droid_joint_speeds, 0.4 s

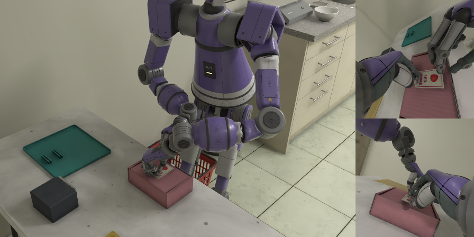R joints 11 26 -67 109 101 62 -71, 330 3 107, 67 24 -70, 74 -13 66, 17, tips 15 30 124, 24 62 125, 7 63 125, -10 40 66. L joints 55 30 -64 94 61 -52 -24, 421 -3 83, 0 -1 -100, -28 96 -1, 1, tips 16 -40 123, 23 -56 124, 6 -57 124, -10 -40 66. Torso joints 496. Base. Camera 1358 671 1054, -72 -44 -54, -54 84 2

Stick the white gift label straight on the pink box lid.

[-0.17, 0.66, -0.16, 0.62, 0.03, 0.29, 0.09, 0.83, 0.000, 0.000, 0.000, 0.000, 0.000, 0.000, 0.000, 0.000, 0.000, 0.000, 0.000, 0.000, 0.00, 0.00, 0.00, -0.01, 0.00, 0.00, -0.01, 0.79, -0.001, 0.010, 0.001, 0.003, -0.007, 0.001, 0.000, -0.005, 0.003, 0.000, 0.000, 0.000, 0.001, 0.000, 0.000, 0.000]
